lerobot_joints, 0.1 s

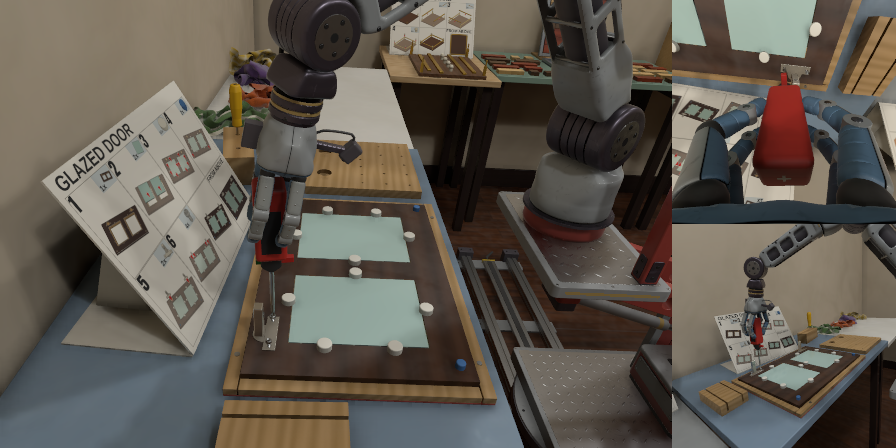R joints -32 32 84 -7 54 -62, 870 328 1014, 21 2 -98, -13 99 -1, 35, tips 18 -25 146, 18 26 145, -18 25 146, -18 -23 146. Torso joints 367. Base. Camera 801 875 1356, -3 -85 -53, -100 0 5
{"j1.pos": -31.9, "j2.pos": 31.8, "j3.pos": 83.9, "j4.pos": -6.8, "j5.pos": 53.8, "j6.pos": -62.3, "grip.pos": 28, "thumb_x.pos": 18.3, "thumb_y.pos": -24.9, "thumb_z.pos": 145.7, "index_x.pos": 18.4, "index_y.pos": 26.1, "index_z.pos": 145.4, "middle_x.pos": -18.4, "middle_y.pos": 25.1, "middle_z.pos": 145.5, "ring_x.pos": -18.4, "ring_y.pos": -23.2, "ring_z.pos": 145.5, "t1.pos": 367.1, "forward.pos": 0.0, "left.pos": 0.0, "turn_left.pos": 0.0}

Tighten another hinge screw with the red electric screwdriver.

{"j1.pos": -31.9, "j2.pos": 32.3, "j3.pos": 84.9, "j4.pos": -6.9, "j5.pos": 52.6, "j6.pos": -62.1, "grip.pos": 16, "thumb_x.pos": 18.0, "thumb_y.pos": 4.1, "thumb_z.pos": 133.1, "index_x.pos": 19.4, "index_y.pos": -14.6, "index_z.pos": 125.7, "middle_x.pos": -18.4, "middle_y.pos": -13.8, "middle_z.pos": 126.6, "ring_x.pos": -18.4, "ring_y.pos": 14.8, "ring_z.pos": 126.5, "t1.pos": 366.8, "forward.pos": 0.0, "left.pos": 0.0, "turn_left.pos": 0.0}
